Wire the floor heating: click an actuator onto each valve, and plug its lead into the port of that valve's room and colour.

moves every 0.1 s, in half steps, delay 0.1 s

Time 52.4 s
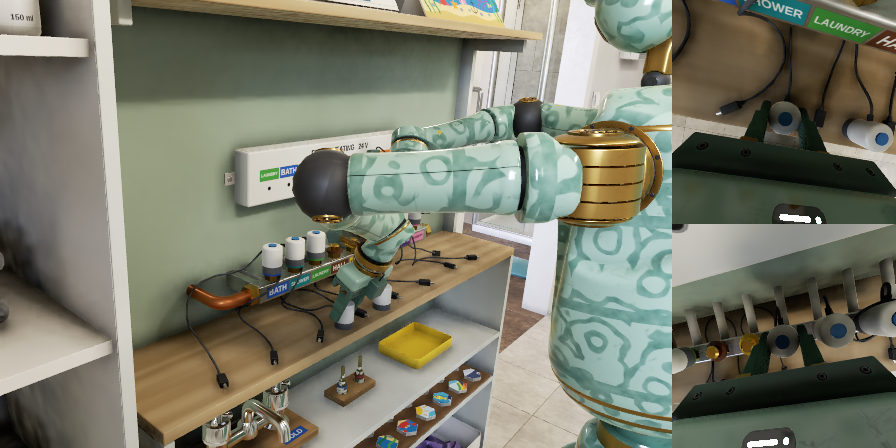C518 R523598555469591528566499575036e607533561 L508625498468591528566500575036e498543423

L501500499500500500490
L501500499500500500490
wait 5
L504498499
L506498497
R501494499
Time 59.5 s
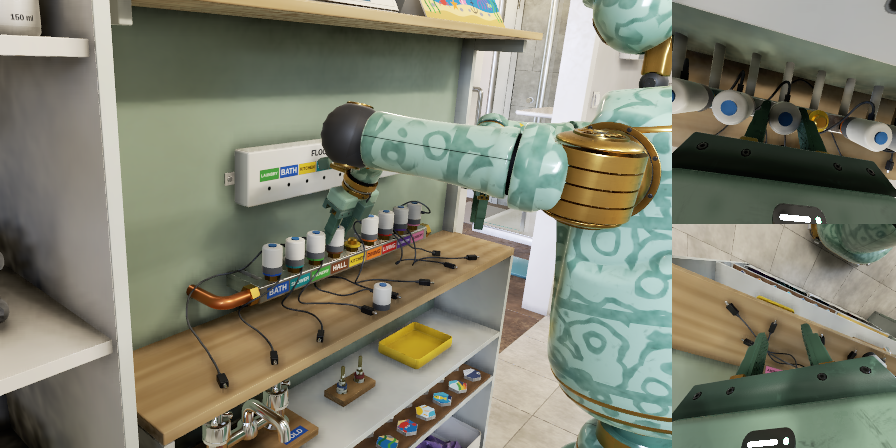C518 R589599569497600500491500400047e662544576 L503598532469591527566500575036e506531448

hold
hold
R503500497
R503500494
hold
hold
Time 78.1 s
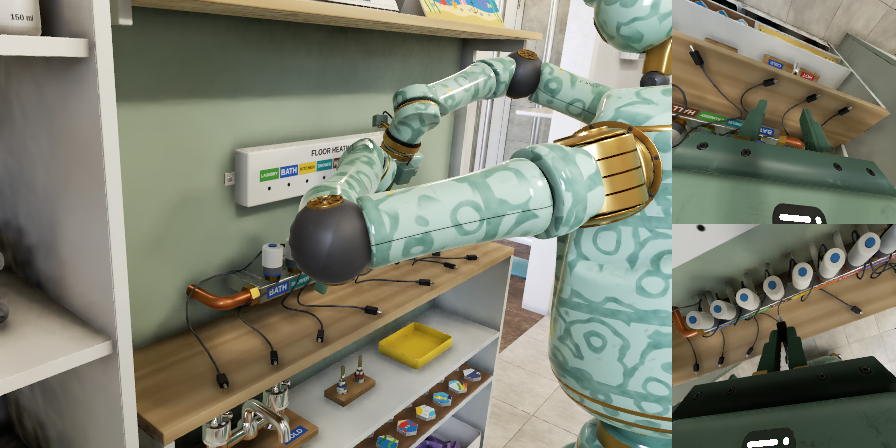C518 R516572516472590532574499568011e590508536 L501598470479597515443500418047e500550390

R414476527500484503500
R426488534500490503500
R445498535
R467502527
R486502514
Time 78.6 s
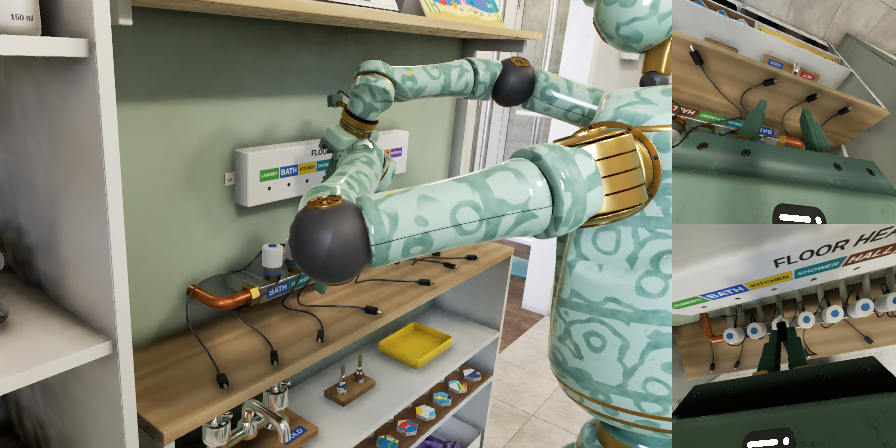C518 R497567523468591528566499575011e584514526 L501598470479597515443500418047e500550390

R496500504
hold
hold
R501500501
hold
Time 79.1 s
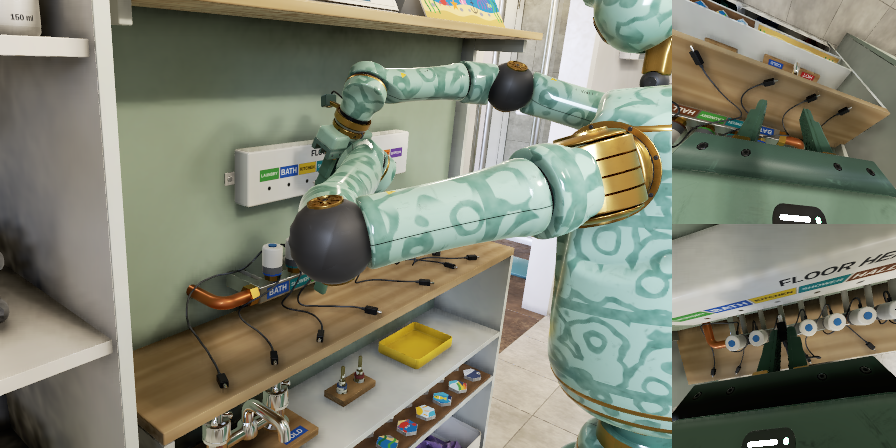C518 R496567524468590529566499575011e584515526 L501598470479597515443500418047e500550390

hold
hold
R493500507
R484500516
R480500517
R482498515
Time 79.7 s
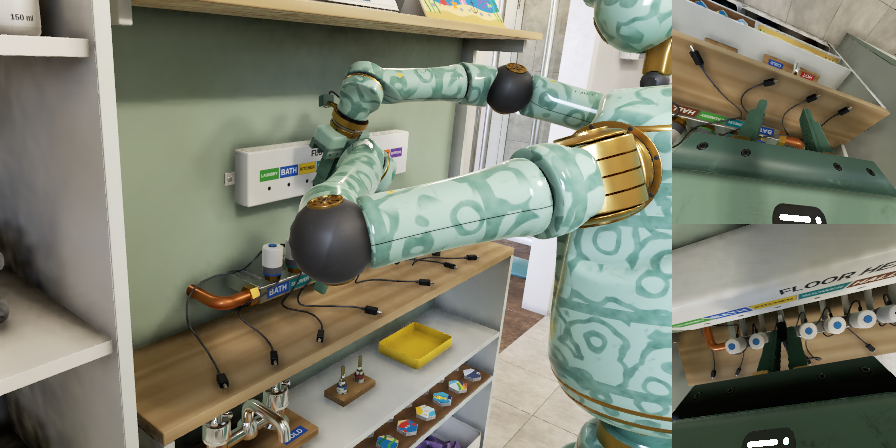C518 R494567526468590529566499575011e582517523 L501598470479597515443500418047e500550390

R482498515
R483498517503500503500
R482500518
R480500520
R483500517504500504500
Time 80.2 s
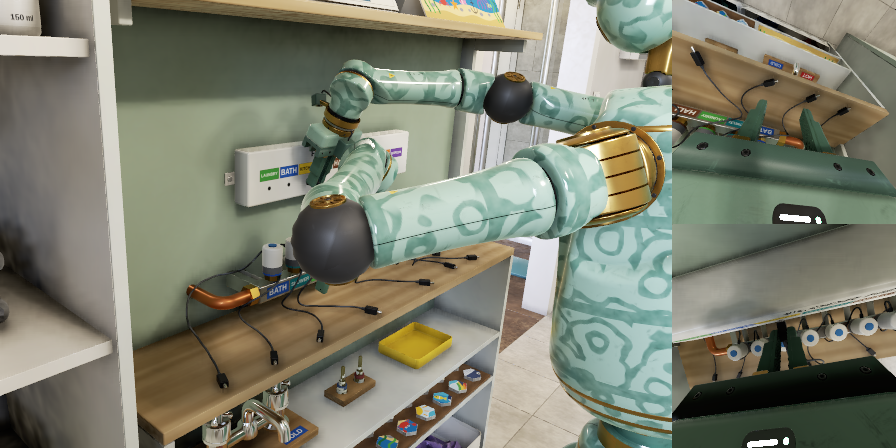C518 R491567528469591528566499575011e580520518 L502598469479597515443500418047e500550390

hold
hold
hold
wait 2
L492504503
L490506504
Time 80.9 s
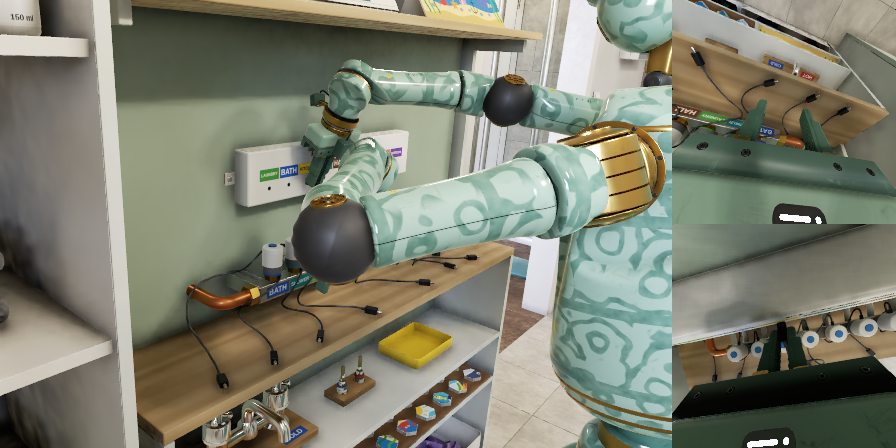C518 R491567528469591529566499575011e579521516 L502598469479597515443500418047e500550390

hold
hold
R486500514
R493500507
R501500499501498501500
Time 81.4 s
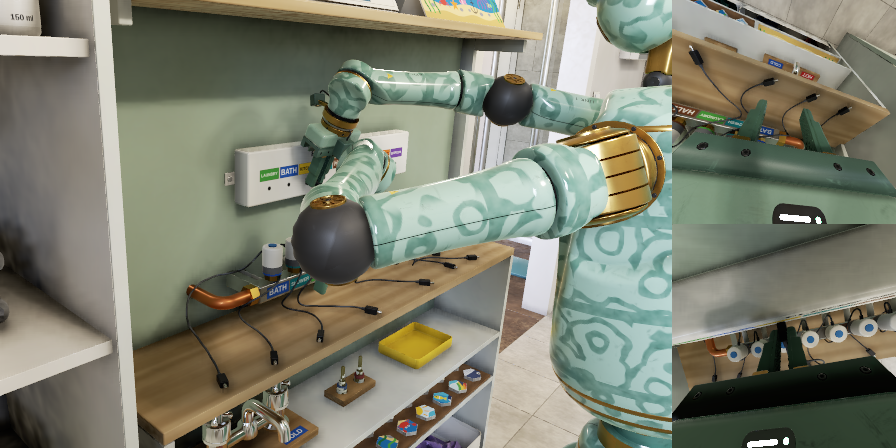C518 R491567528469590529566499575011e580520518 L501598470479597515443500418047e500550390

R503498497
L500500500
hold
hold
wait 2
L506496497
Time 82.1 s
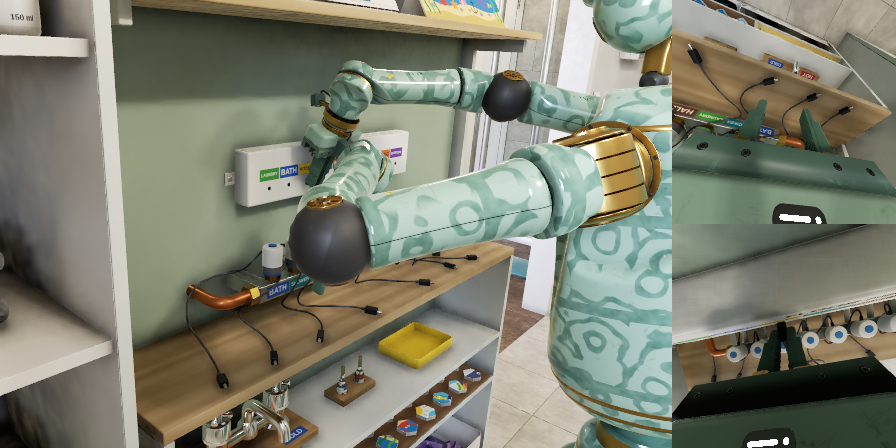C518 R491567528468590529566499575011e580519519 L500599470479597515443500418047e500550390

L507496496
L506496497
hold
hold
hold
R503498497500500500516
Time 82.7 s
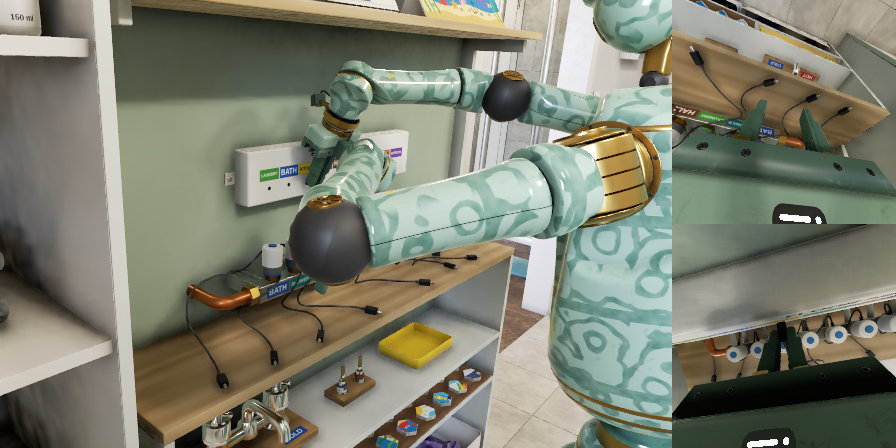C518 R491567528468590529566499575011e581519519 L501598470479597515443500418047e500550390

hold
hold
hold
R509492494
R524474479
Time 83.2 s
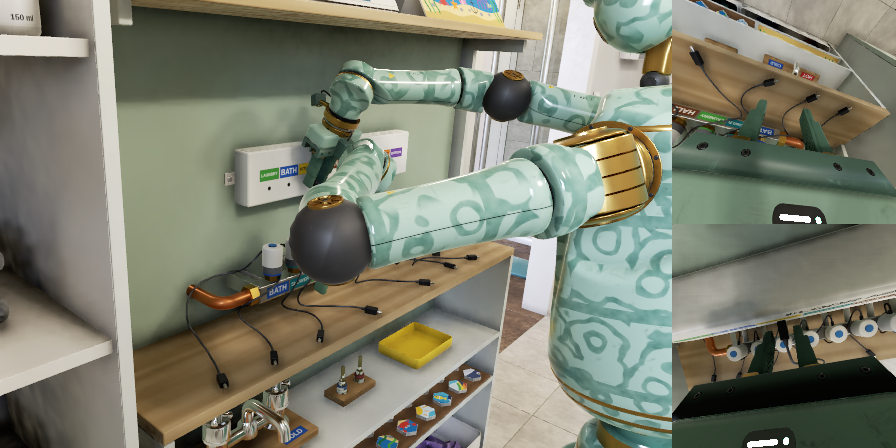C518 R492567528468590529566499575027e581518520 L501598470479597515443500418047e500550390

R545466461
R567476442e534452551
R582498438497510497500
R594516449493526496500
R592532473489546491500
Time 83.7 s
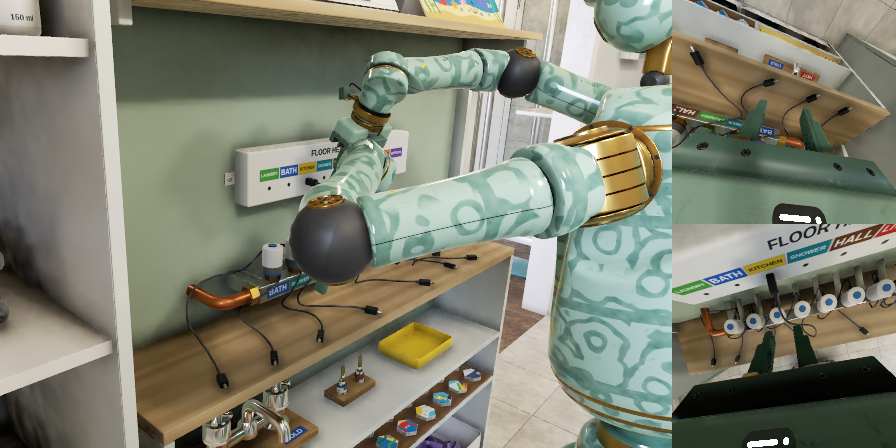C518 R507563516470591530570499572027e587508530 L501598470479597515443500418047e500550390

R585550506483566489500
R575560530480580489500
R568564540477584491500
R563564544476584493500
R562564545476584499500e531560568
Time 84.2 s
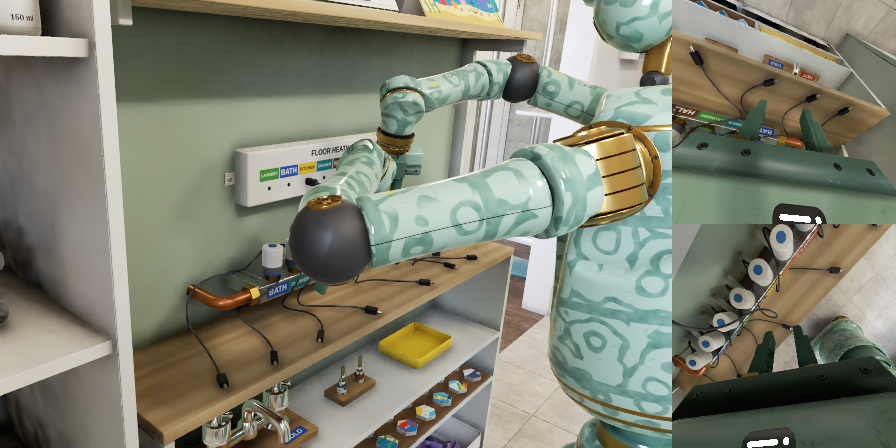C518 R528578520496597525599501514027e592511539 L501598470479597515443500418047e500550390

R561562547477584503500
R559562545477584506500
R558562547479584510500
R555562550480584511500
R552562552483584514500
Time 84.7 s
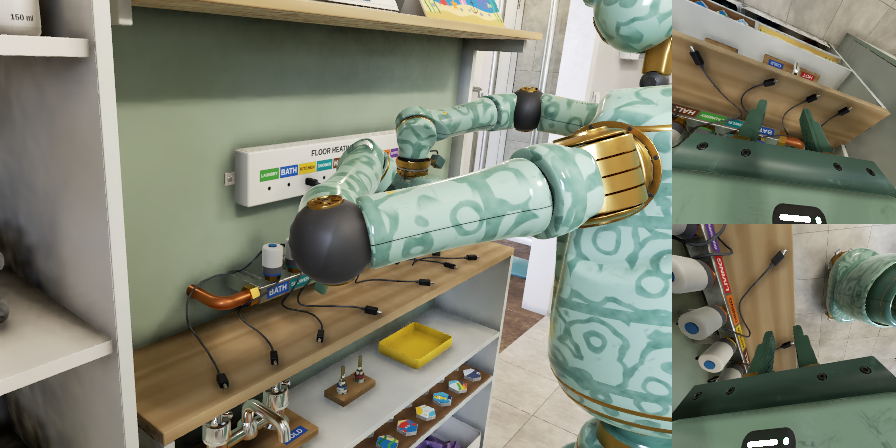C518 R544595532502600503580501440027e605528559 L501598470479597515443500418047e500550390

R551562554486584517500
R549562555490582521500
R548562554491582523500
R542556548494576520500
R532542538499560516500
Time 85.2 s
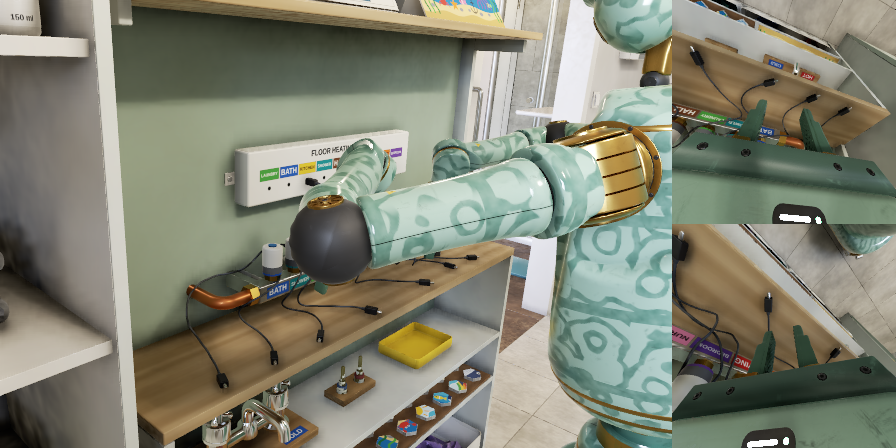C518 R557612547483598497516500401027e631546572 L501598470479597515443500418047e500550390

R521526524501538510500
R511512511500518506500
hold
R500500500
R500500500
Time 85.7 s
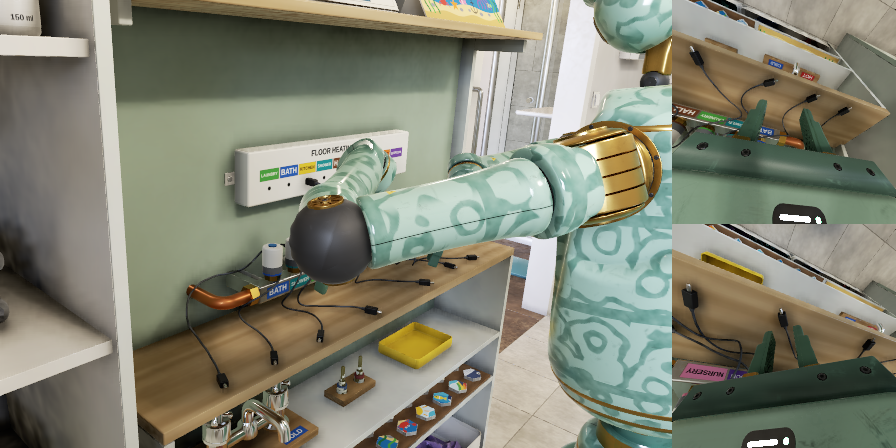C518 R561617551476597502491500400027e641552574 L501598470479597515443500418047e500550390

hold
hold
R494516500500502500500
R489534500
R489542500500502500500
R492540500
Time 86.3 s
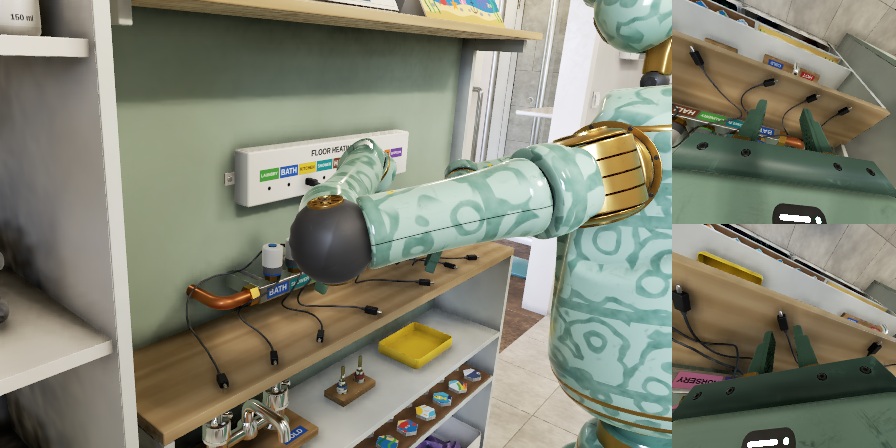C518 R559622552476597502490500400027e640554573 L501598470479597515443500418047e500550390

R494534500
R496528499
R497516500
hold
hold
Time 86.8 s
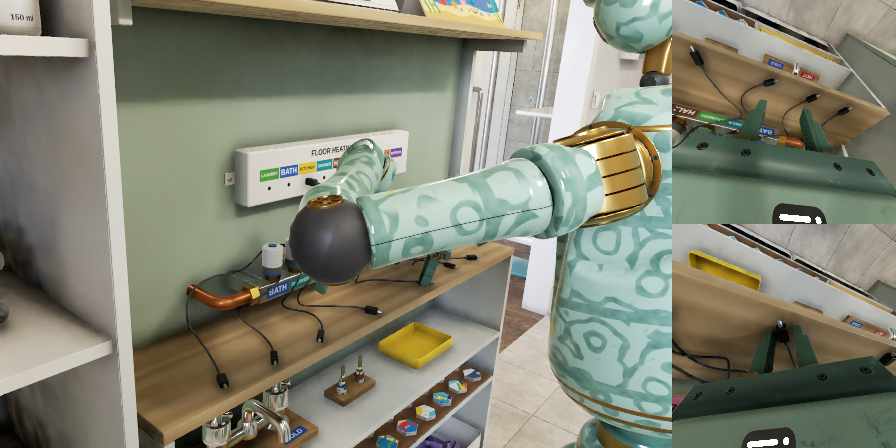C518 R558629552476597502490500400027e638558571 L501598470479597515443500418047e500550390

hold
R500498500500500500489
hold
hold
hold
R501498499501490496500
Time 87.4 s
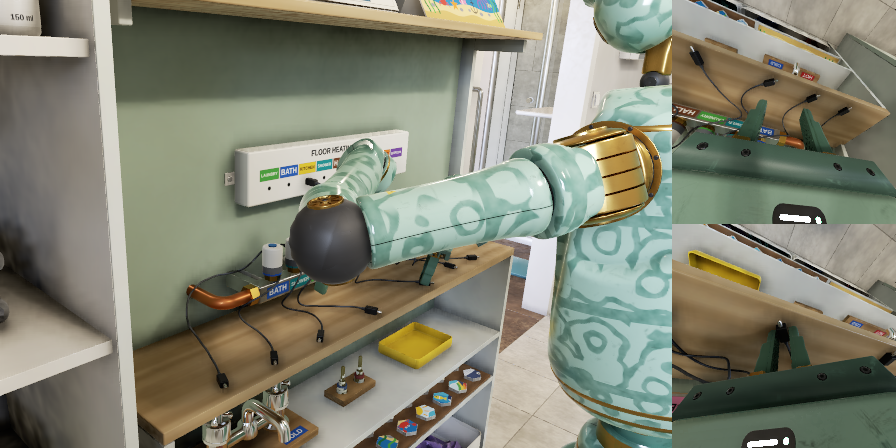C518 R558629552476597502490500400016e638558571 L501598470479597515443500418047e500550390

R501498499501474490500
R500500500501458479500
R499500499504446467500
R500498497507438465500
R503498497509432472500
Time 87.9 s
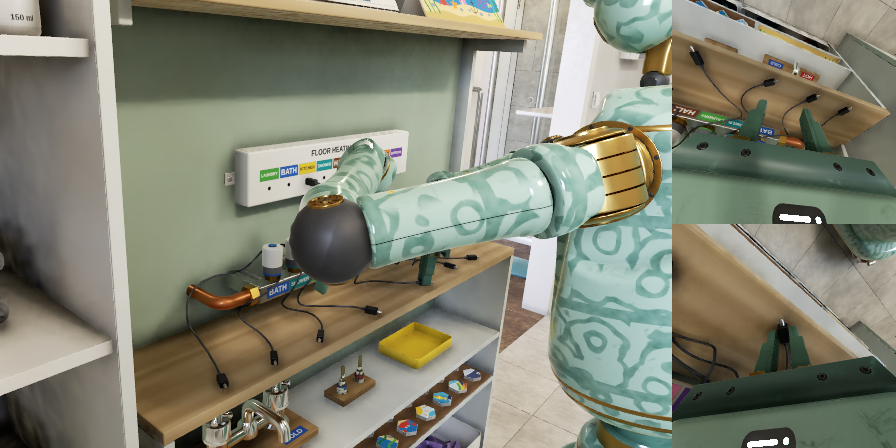C518 R557629552494600500524501403016e629554570 L501598470479597515443500418047e500550390

R501498499510430479500
R501498499513430482500
R503498497520434477500
R501500499531442472500
R501500499537446475500
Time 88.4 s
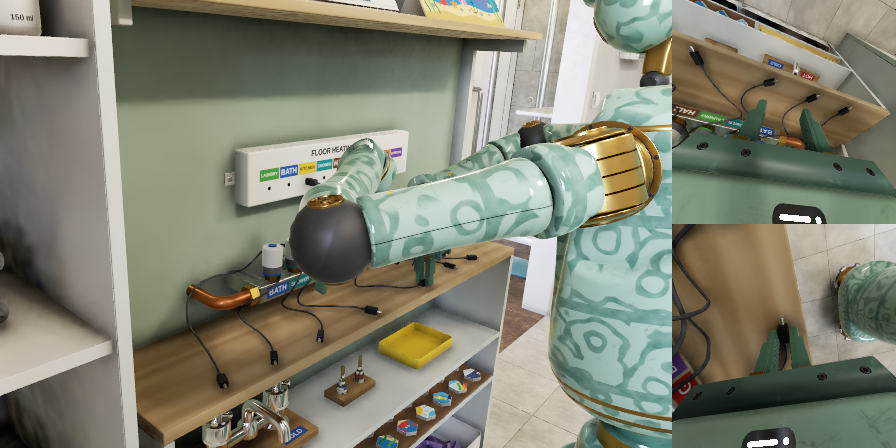C518 R558629552513598516577500436016e615546565 L501598470479597515443500418047e500550390

R501500499533440482500
R503500500521442490500
R503502500510452496500
R501502499501468499500e506498506
R501500499500486500500
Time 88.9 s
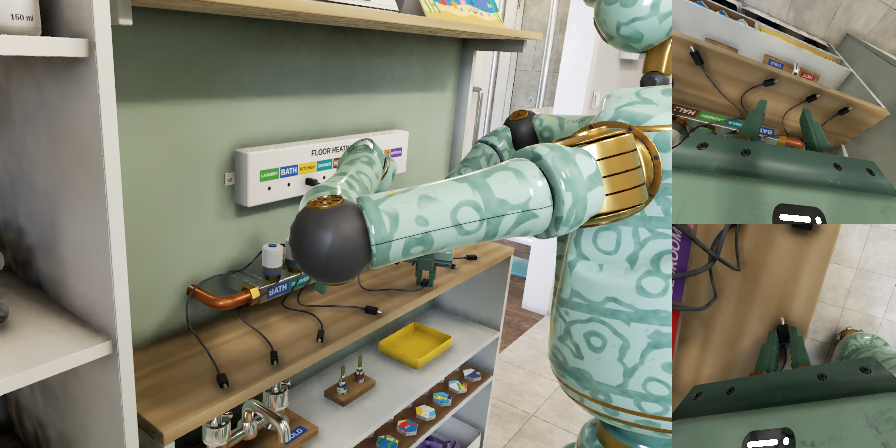C518 R558630552509590542598500480016e605540559 L501598470479597515443500418047e500550390

hold
hold
hold
R501500499500502500492 L501498499500500500480
R501500499500500500492
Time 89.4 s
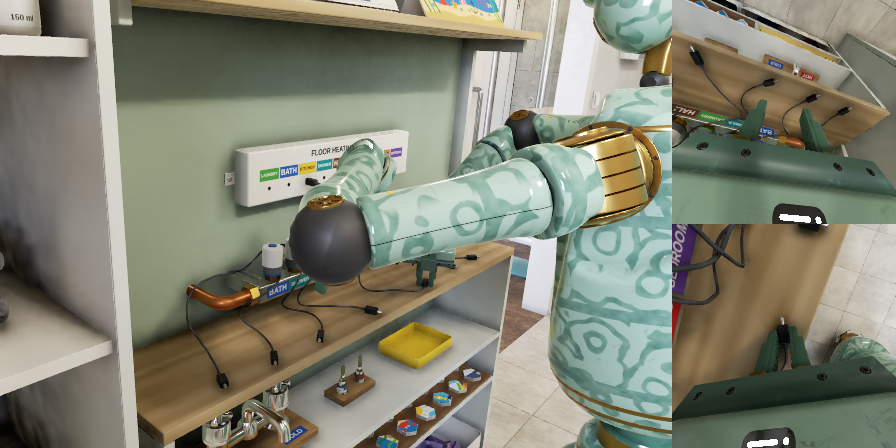C518 R558630552508590542598500483015e605540559 L501598470479597515443500418046e500550390

R500502500500500500493 L500500500
R500502500500500500493 L500500500
R503484500500492500494 L504502507
R506456497500478500500 L514504520500498503500
R508424497500466500500 L525506534501494504500
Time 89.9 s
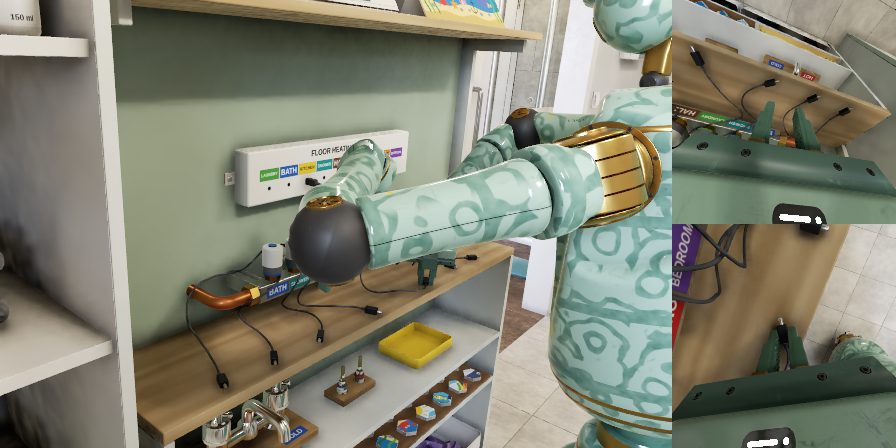C518 R559627551506590543599500487013e606539560 L502598471479597515444500417027e500550391

R510402496500458500500 L534510545503492503500e493504558
R508392497500454500500 L538514552504492504500e493494569
R507388501499452499500 L539514557503492506500e493488575
R506388503500452497500 L539516557503492506500e496486578
R504388504501452499500 L539520557504490504500e500484579
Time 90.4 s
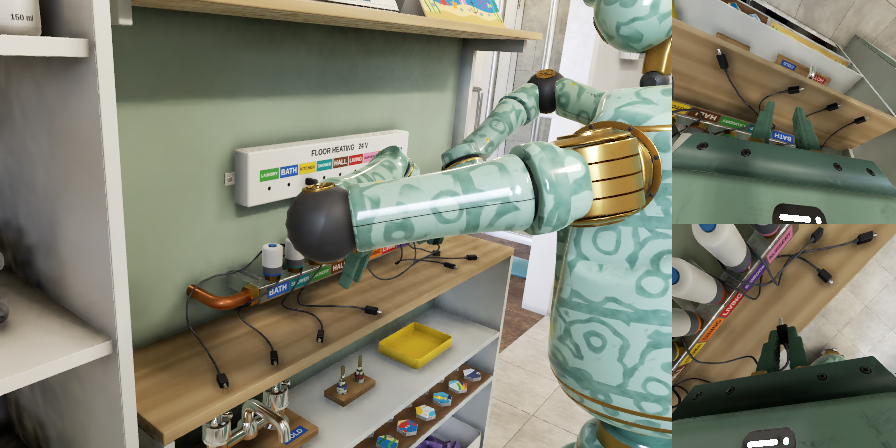C518 R561600551488591541596500528013e617518565 L511602484474595515450500413027e498550407

R497390508500452500500 L541524555504492504500e505486579
R490390516500452500500 L539524554503492506500e511486579
R474402531500456500500 L538528552503492506500e515486578
R455424548500462500500 L535530552503492503500e518488575
R438450562500472500500 L534534551503492503500e522490574
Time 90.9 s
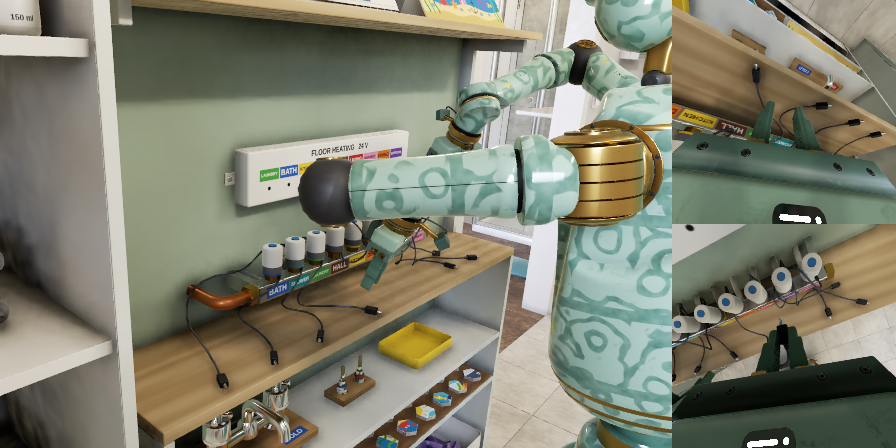C518 R557573556473591532576500565013e634502567 L522609499468594515457499410027e500546428

R429470568500480500500 L531534545501494504500e525488571
R435486559501488501500 L527528535501496504500e524490558
R448496546 L520518526503496503500e518496538
R466500531 L513510516e511496523
R484500513 Le506492511
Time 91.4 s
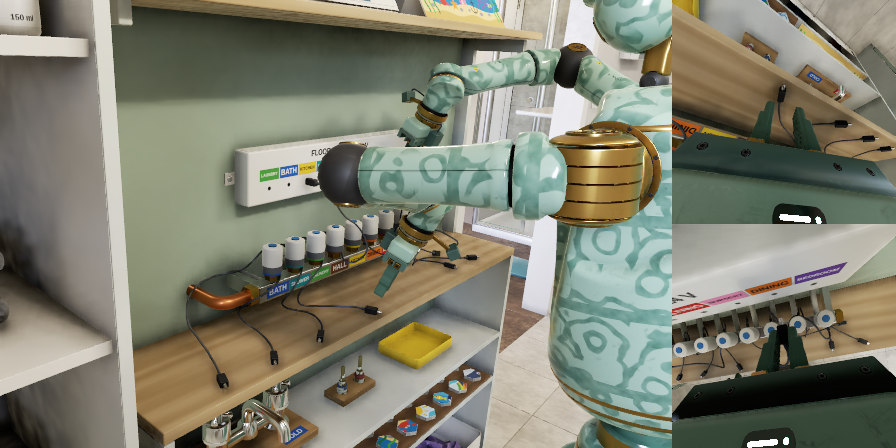C518 R541567571469591528566500575013e629504566 L528617509464592514462500407027e506544445

R497502503 L503500503
Le501488504
L501500499
hold
hold
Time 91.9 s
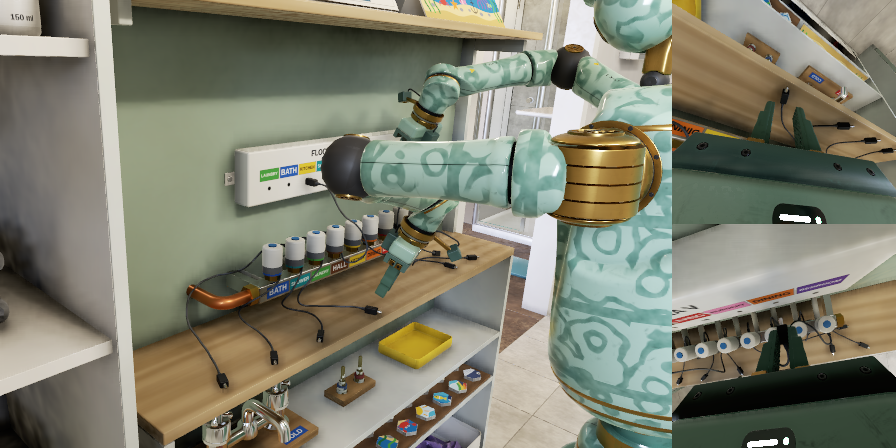C518 R540568572468590528566500575013e627505566 L529617509464592515462500407027e507542447

R499498499
hold
hold
hold
R491498508500498497500 L494510503500498500500
R480498517 L487522504500496500500e503502506
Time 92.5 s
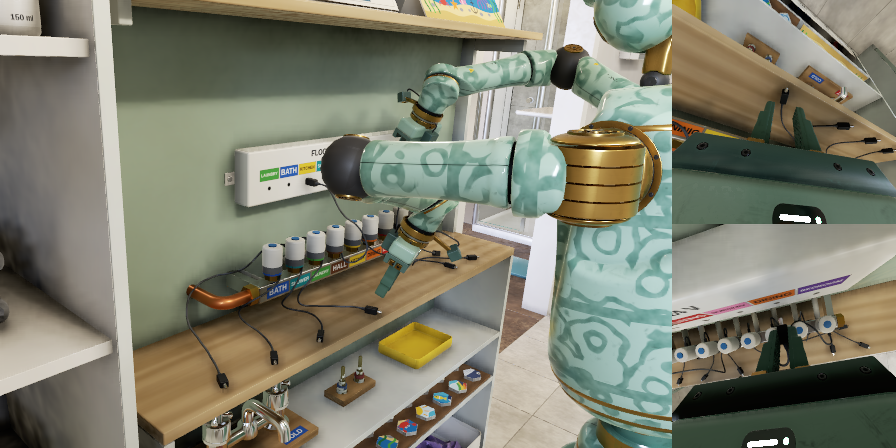C518 R539568573468591528566500575013e627505566 L529617509464592514462500407027e507542447

R477498520 L484530504e504500507
R480498517 L486530506500498500500e504506507
R484498516 L490528504500498500500
R484498516503500503500 L492526503
R482498518 L492524503
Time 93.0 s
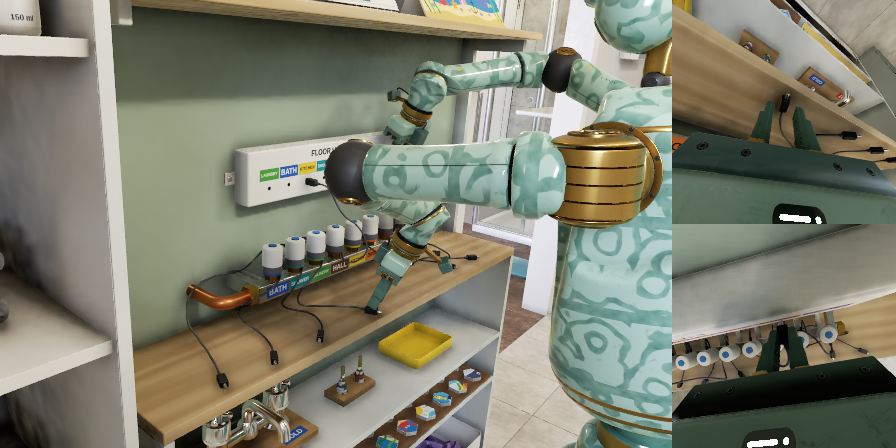C518 R535567577470591527566499575013e622507564 L525626511464592513465500406027e508545449

R480498520504500507500 L493520501
R483498517 L494512503
R486498514504500504500
hold
hold
hold
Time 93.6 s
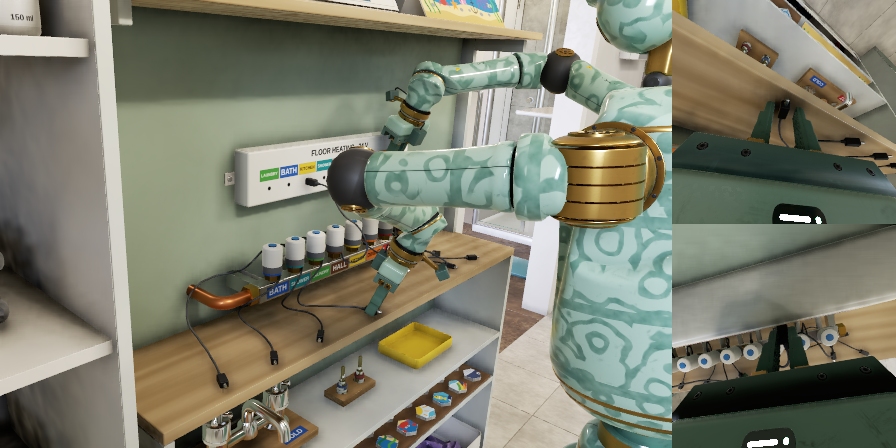C518 R534568577470591527566499575013e621507564 L524628511464592513465500406027e508547449

hold
L496504501
L493504504
L493504504
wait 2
L496502501500500500489
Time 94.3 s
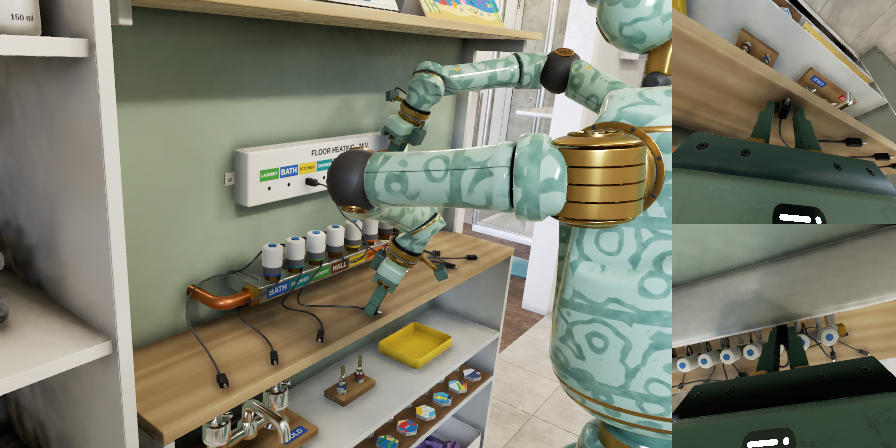C518 R534568577470591527566499575013e621507564 L524629511464592513465500406027e508547449

hold
hold
L497502503500516500500
L497502503499536499500
L497502503499556499500
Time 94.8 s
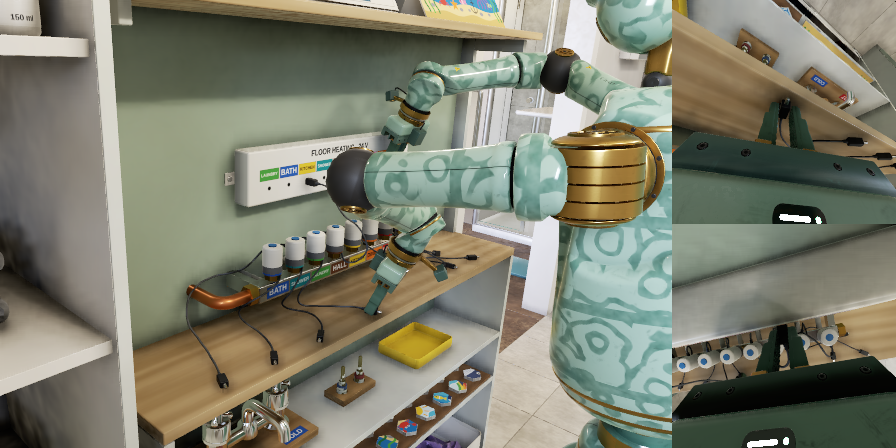C518 R534568577470591527566499575013e621507564 L524629511465592517457500410016e507546447

L499502504500568500500
L500502503501574499500
L499502501500576497500e480482460
L497502503499576499500
L499502501500576500500
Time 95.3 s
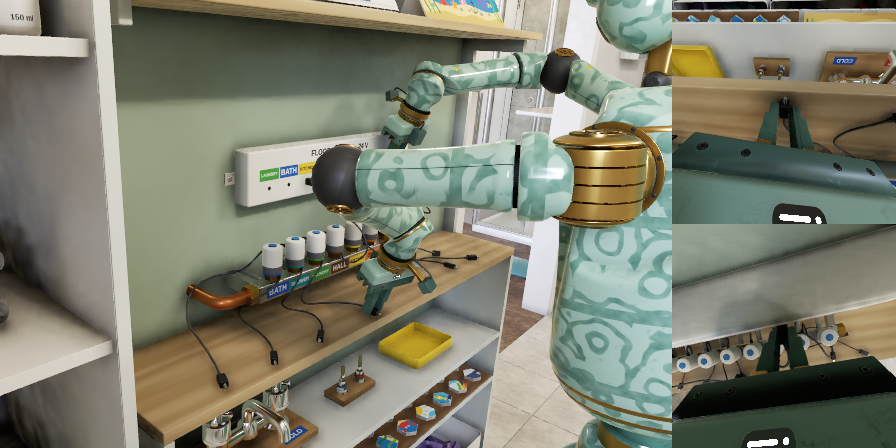C518 R534568577470591527566499575013e621507564 L524629512482592534411500454016e502542437

L499502501500576500500
L500502503499578499500
L499502504489574500500
L499502501476570504500
L499502501463562511500
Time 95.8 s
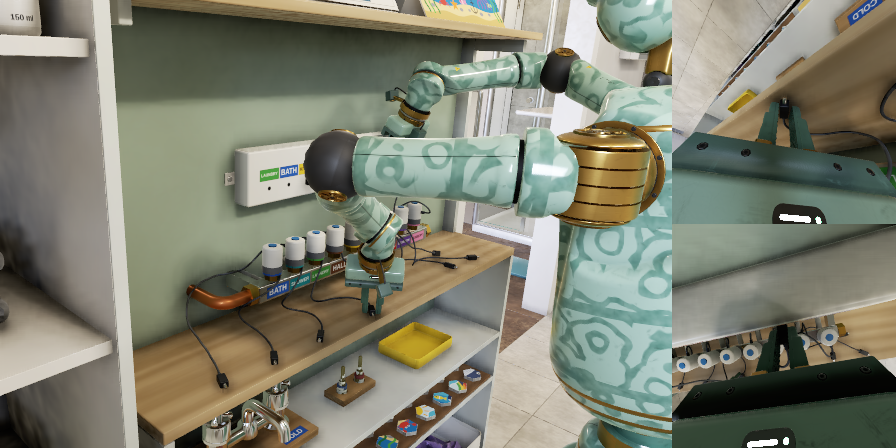C518 R534568577470591527566499575013e621507564 L524629512505593535401500516016e501538435

L500502500452554520500
L501502501448550527500
L501502501449548534500e573490602
L500502500453548538500e573504585
L497502500459552541500e568518568
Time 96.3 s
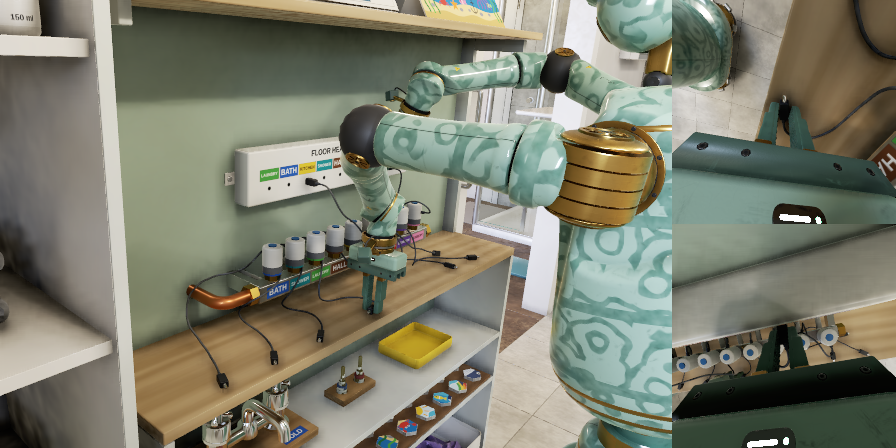C518 R534568577470591527566499575013e621507564 L525629512494600493422500563016e514532459

L497502500470558535500e547514541
R486498514 L499506499483566525500e520508517
R493498507 L497506500493560513500
R500498500503500503500 L497506500499546504500
R503498497501500501500 L499504499500528500500
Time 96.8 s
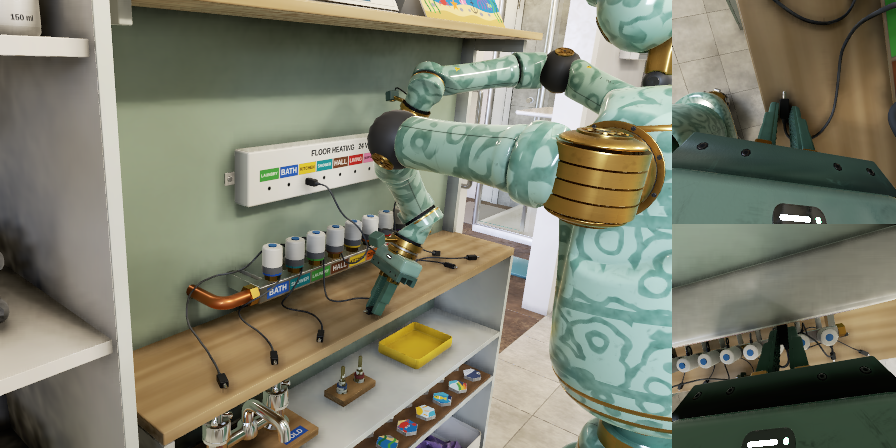C518 R534568577470591528566499575013e621507564 L525629511461591485465501594016e524534468

hold
hold
R503498497500500500514 L500504497500498500492
L500504497500498500492
L500504500500500500494
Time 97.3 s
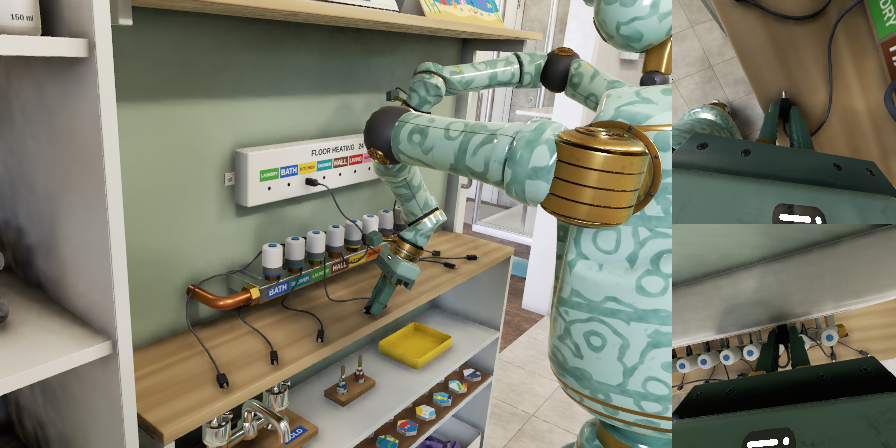C518 R534568577469591528566499575027e622506565 L525629511459591490477500597011e523532467

R500500500 L500504500500500500494
L501504499500498500495
R511484489
R528466475
R551468455
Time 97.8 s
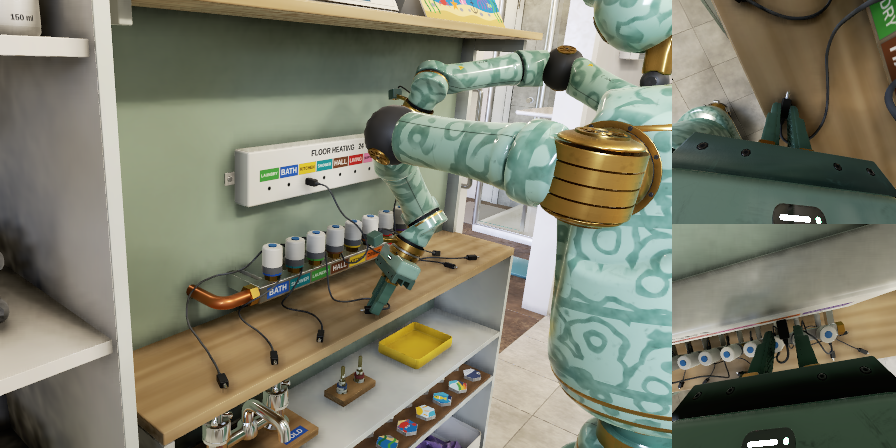C518 R536565575469591528566499575027e623505565 L525629511459591490477501597011e523532467

R569486439499502499500
R579506438497516497500
R582522447493536493500
R572536465489558491500
R558546485484574490500 L501502499
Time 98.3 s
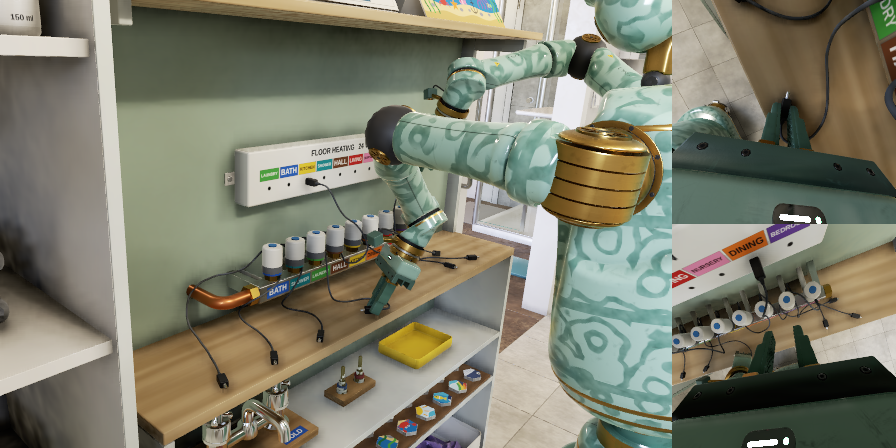C518 R557566561479593531582500557027e634499566 L525629511459590490477500597011e523532468

R544552499482582493500 L504482499500508500500
R535552507482584496500 L508456497500520500500
R532548510483582497500 L513426501501532499500
R531548511482582499500 L516408504500538500500
R530548513482582504500 L517400509499540499500
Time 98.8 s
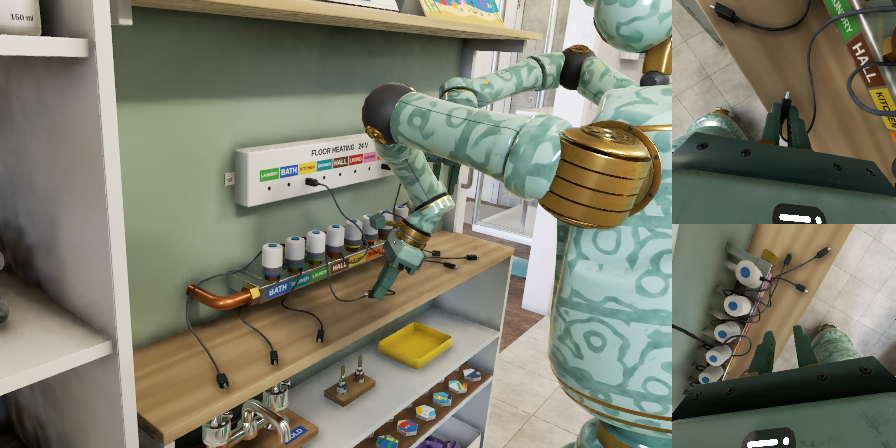C518 R566579562502597523600500491027e631505568 L527618512458591498495500600011e521524465

R530550516482582507500 L517400511499540499500
R528550517484582510500 L517400514500540500500
R525550517486582511500 L517400517500538500500
R523548517489580514500 L514402520500538500500
R521548518490580516500 L510402524500540500500
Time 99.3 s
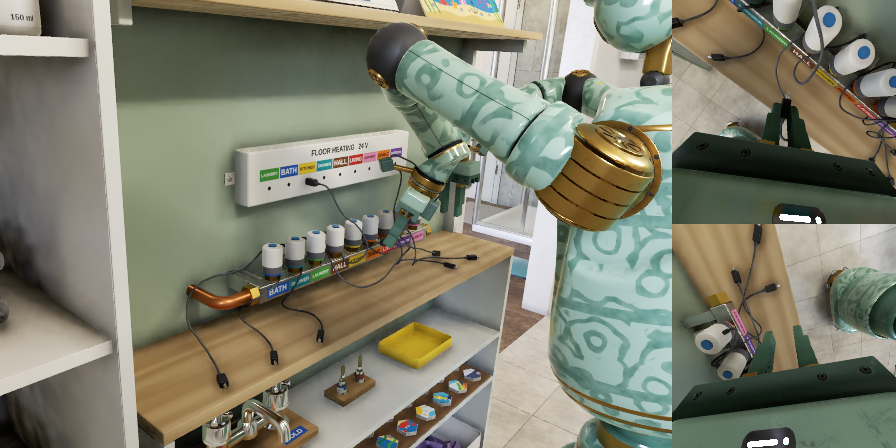C518 R573594567503600502559500419027e641520575 L531589516461591515536500593011e521500455

R520548520493582516500 L498406533500538500500
R520550523494582517500 L487414544500536500500
R517550526499582518500 L469434559500530500500
R515550527500582520500 L452456571500524500500
R513548527501582518500 L442476572500516500500
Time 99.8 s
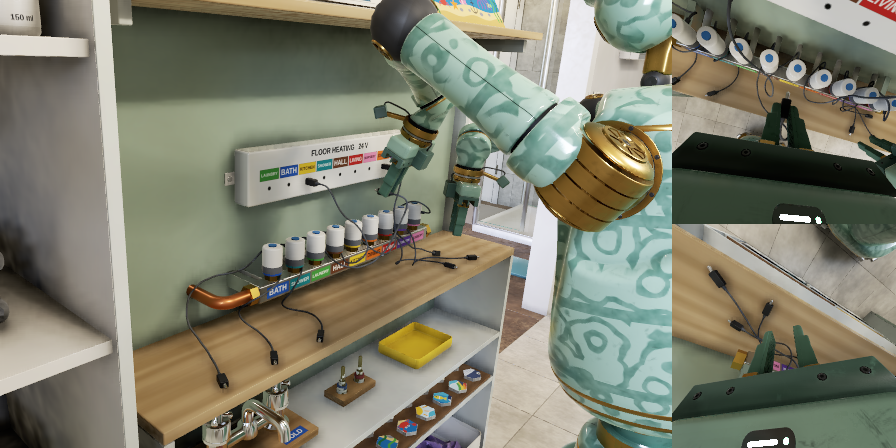C518 R578607573488599502487500401027e654533577 L525569530468591526562500578011e521494451

R513548527506580517500 L442488566501510501500
R510538521507566513500 L449496554501506501500
R507528516504550510500 L459500538
R503516508503528506500 L474502520
R503506503503512503500 L490502507
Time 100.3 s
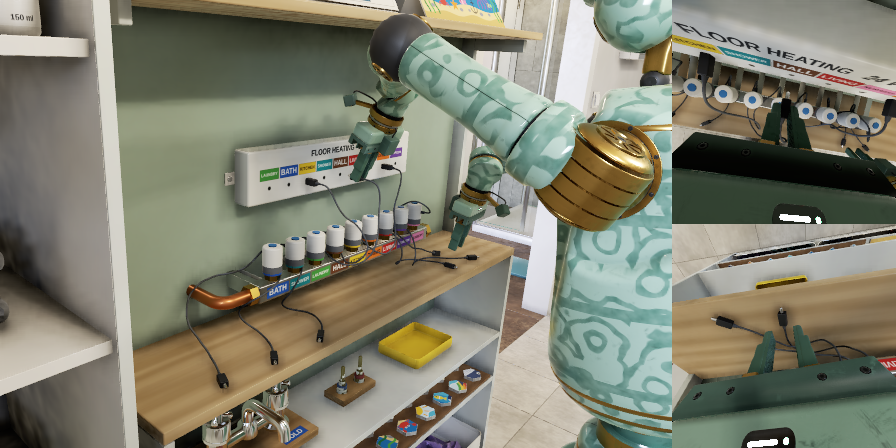C518 R580617578482597514439500421027e658539577 L514568542470591528566499575011e522500456

L499500501
hold
L500500500
hold
hold
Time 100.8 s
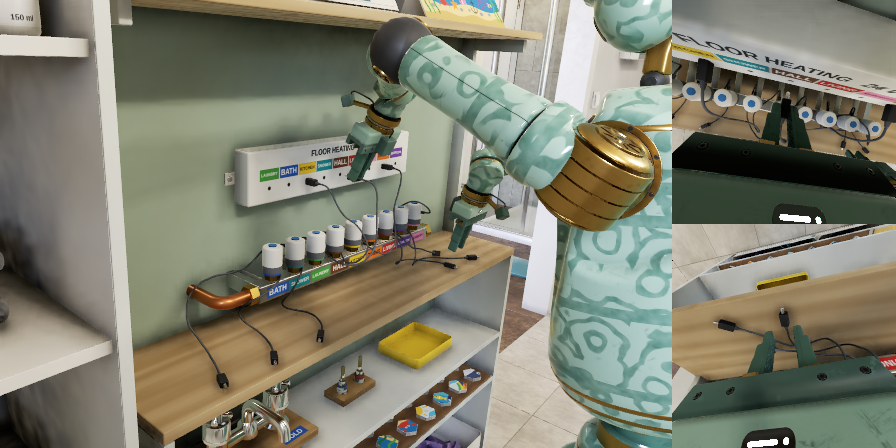C518 R581617579481597515437500422027e659540577 L513568543469591528566500575011e522501457

hold
hold
hold
L503498497
L504496496
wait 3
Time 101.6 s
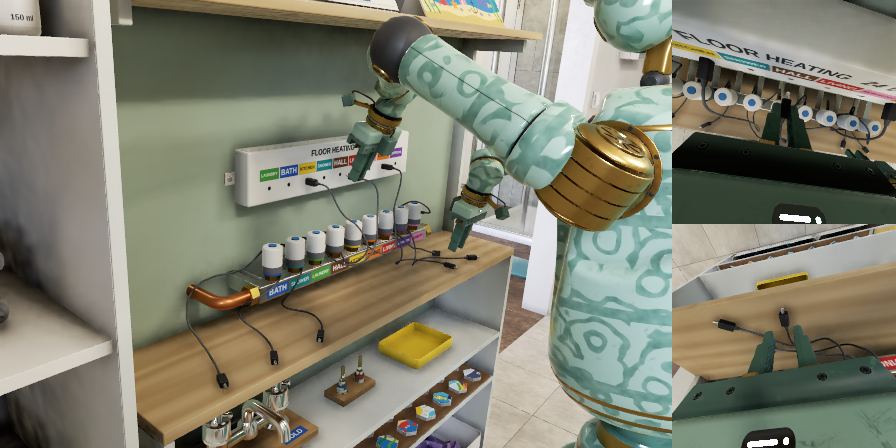C518 R580617579481597515437500422027e658540577 L514567543469591528566499575011e522501457

R497512500499500499500 L493500507
R494524503496502496500 L484500513499500499500
R492532503494502494500 L482500515
R492532503497500494500 L482500515
R494530503 L484498516
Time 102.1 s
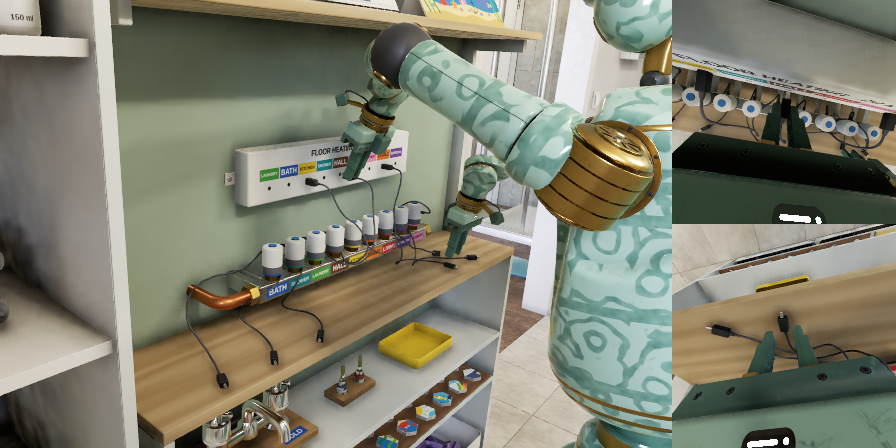C518 R579623579485598512437500422027e654543576 L510568546470592527566500575011e523503460

R497526503499500499500 L483498514501500504500
R497524503 L480498517
R497522503 L479498518504502504500
R497514503
hold
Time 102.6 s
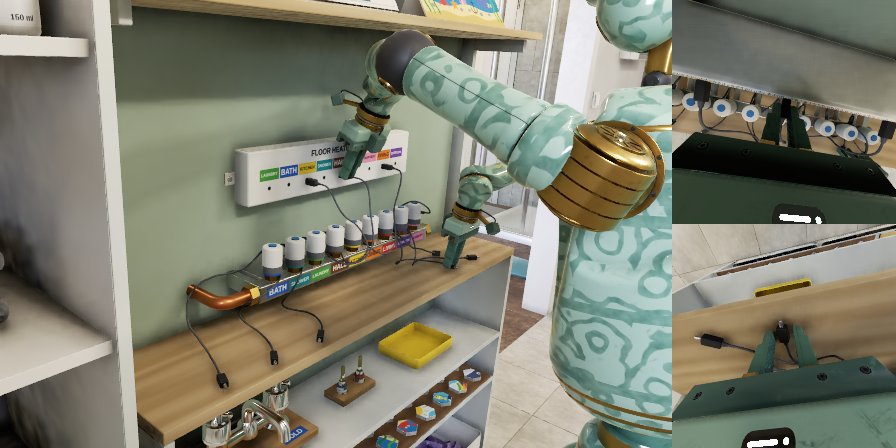C518 R579629580486598512437500422027e652546576 L509568547470592526566500575011e524505462

L484498513506500506500
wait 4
R497502503
R496504504
R496504504500500500500
hold
